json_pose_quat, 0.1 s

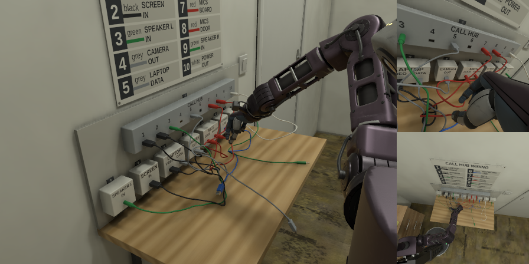R 394 -521 1024, 32 15 -94, 51 -86 4, 8, tips 12 25 104, 13 54 105, 5 37 63, -8 34 56, -18 33 50. Base. Camera 218 325 1422, 29 -87 -40, -96 -29 -5
{"arm": {"position": [0.394, -0.521, 1.024], "rotation": [0.028, -0.948, -0.264, -0.176], "gripper": 0.008, "thumb": [0.012, 0.025, 0.104], "index": [0.013, 0.054, 0.105], "middle": [0.005, 0.037, 0.063], "ring": [-0.008, 0.034, 0.056], "little": [-0.018, 0.033, 0.050]}, "base": [0.000, 0.000, 0.000]}

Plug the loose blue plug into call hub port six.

{"arm": {"position": [0.393, -0.535, 0.996], "rotation": [0.006, -0.889, -0.429, -0.160], "gripper": 0.007, "index": [0.012, 0.053, 0.105], "middle": [0.006, 0.036, 0.062], "little": [-0.018, 0.033, 0.051]}}
